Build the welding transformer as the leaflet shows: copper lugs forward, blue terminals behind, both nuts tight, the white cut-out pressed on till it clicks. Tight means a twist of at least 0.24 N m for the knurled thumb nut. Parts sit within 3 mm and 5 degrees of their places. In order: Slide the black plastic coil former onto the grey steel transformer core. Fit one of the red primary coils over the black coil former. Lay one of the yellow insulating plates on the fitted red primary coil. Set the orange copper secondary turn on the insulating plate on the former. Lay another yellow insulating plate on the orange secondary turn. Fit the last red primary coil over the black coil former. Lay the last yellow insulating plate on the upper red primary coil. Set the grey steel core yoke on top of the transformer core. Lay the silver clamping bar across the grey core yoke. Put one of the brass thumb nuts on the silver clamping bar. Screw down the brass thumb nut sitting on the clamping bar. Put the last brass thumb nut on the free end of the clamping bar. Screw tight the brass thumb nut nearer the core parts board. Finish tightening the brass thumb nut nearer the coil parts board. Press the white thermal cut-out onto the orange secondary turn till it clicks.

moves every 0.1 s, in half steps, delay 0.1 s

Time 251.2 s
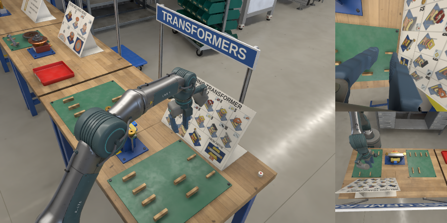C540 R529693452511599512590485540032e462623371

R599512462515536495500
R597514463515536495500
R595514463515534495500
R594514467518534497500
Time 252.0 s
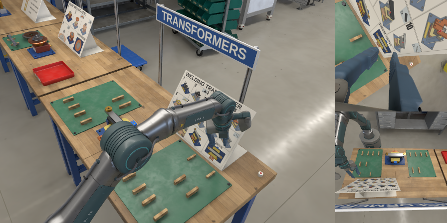C540 R570700438524594525597478488032e478629364

R602526470520534499500
R600530470520532499500
R603534472520530500500
R603540474518530501500
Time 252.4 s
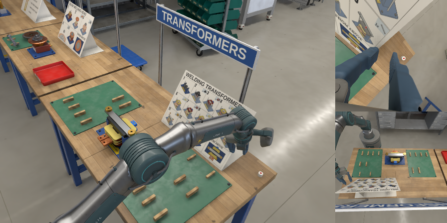C540 R591706432530590531591482463032e489638362

R599548476518528501500
R590554480518526501500
R574556483516522499500
R555556488512518500500
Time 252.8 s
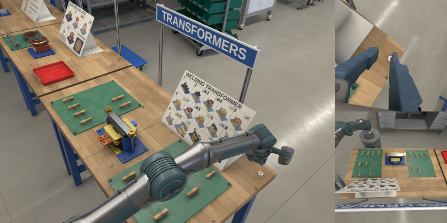C540 R611717428535587536582490444032e502655361

R533546492508512499500
R514532498506506499500
R502512500
R496502499502502500500
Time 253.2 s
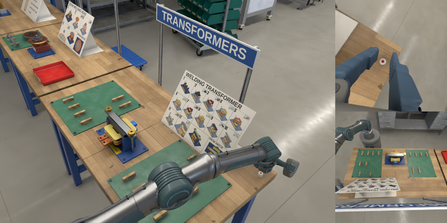C540 R618726427537585538578494438032e508665361

hold
hold
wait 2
R496496501
R494496501
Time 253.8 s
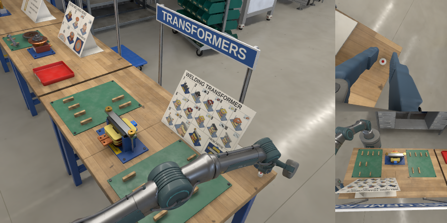C540 R618726426537585538578494437032e508664360

R492498501
hold
hold
hold
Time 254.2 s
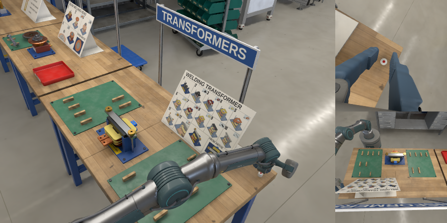C540 R617726427537585538578494437032e507664361

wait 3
R498514498
R498528500
R496536501
R494526501500500498500
R492516501
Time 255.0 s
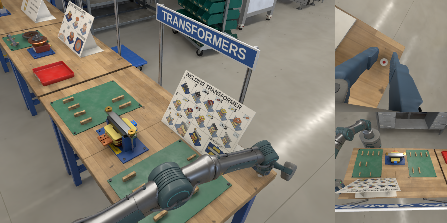C540 R617731427537585538578494437032e508665361

R492504503
hold
hold
R496496499500500500468
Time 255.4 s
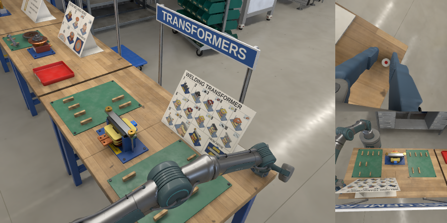C540 R616734428538584538578493437032e507665361

hold
hold
hold
hold
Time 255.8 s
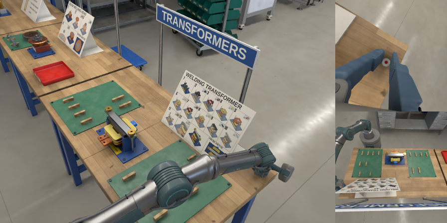C540 R616734428538585538578493437018e507664361

hold
R498494498
R498482498
R498468498
R496464501
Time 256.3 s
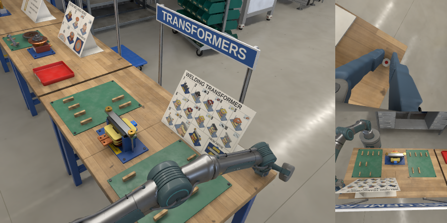C540 R617732427538585538578493437018e507664361

R496472499
R496484501
hold
hold
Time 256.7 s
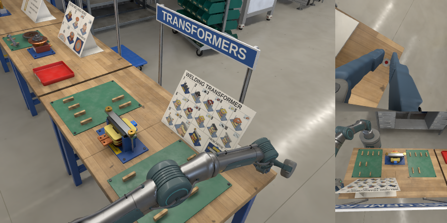C540 R616727428538585538578493437018e507663361

hold
R478480504500492500500
R455460510500484500500
R424444517500474500500
R400444522500466500500
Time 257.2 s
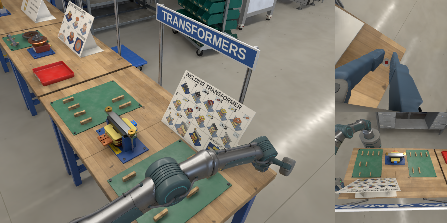C540 R613724429536584540581493441018e505658360

R383448527498458500500
R371450529498452502500
R365456532498446502500
R365458530500444502500
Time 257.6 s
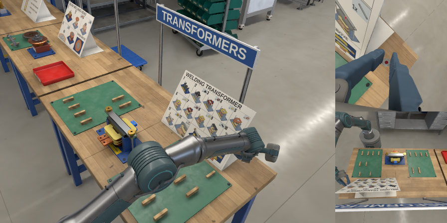C540 R587713435522585548595492470018e490636357

R365462530500442502500
R365464530500440502500
R369468527500440502500
R371470527500440502500
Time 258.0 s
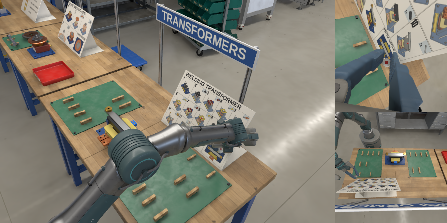C540 R560705441502585553599492510018e481627357

R372472524498440502500
R374474524498438502500
R376476524500438502500
R378478523501440504500
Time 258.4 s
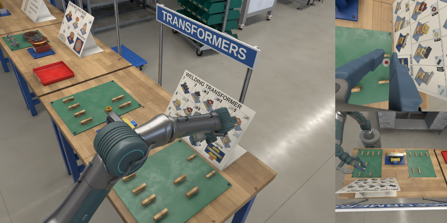C540 R535700446480585549587492549018e474623359

R378478521500440502500
R380480521498440502500
R380482521498440502500
R380486521498440502500
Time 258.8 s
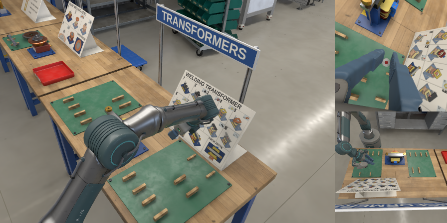C540 R514697450464585538563492577018e469622362

R378488519500440502500
R376490520500440502500
R374492520500440502500
R372496522500440502500
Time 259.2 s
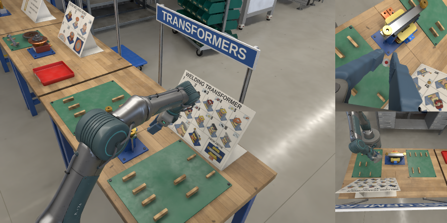C540 R489695454451585520526493596018e463622369

R370500521500442502500
R370504521500444502500
R370514521500446500500
R374526520500448500500
